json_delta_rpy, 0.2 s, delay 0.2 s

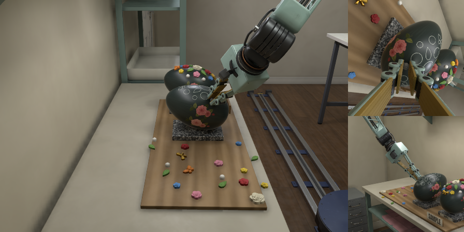R 862 262 1046, 32 -63 -71, 32 -63 71, 14. Base. Camera 966 1257 1446, 4 -90 -43, -100 -4 -1

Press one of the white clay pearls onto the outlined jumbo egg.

{"arm": {"grip": 0.16}}
